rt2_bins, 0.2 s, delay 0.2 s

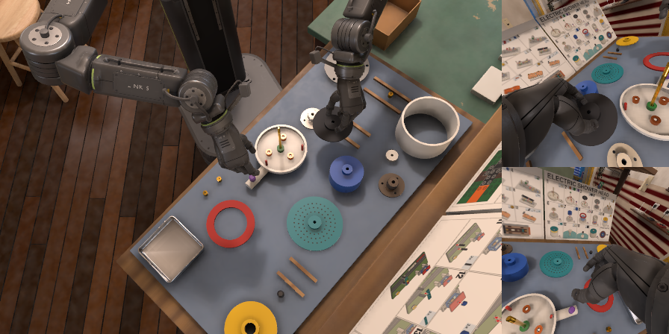R 623 -120 1039, 11 35 -93, 95 -30 0, 24, tips 12 14 104, 12 65 105, 6 36 63, -8 34 55, -18 33 50. L 592 99 965, -3 -37 -93, -100 9 0, 19, tips 13 -18 104, 12 -62 105, 5 -37 59, -8 -34 53, -18 -33 48. Base. Camera 983 -206 1904, -37 8 -92, 45 89 -11

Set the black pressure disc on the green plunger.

0 128 128 128 128 128 128 179 128 128 128 128 128 128 128 128 128 128 128 128 128 128 128 122 103 149 128 128 124 242 128 128 128 128 128 128 128 128 127 128 128 128 127 128 127 128 128 128
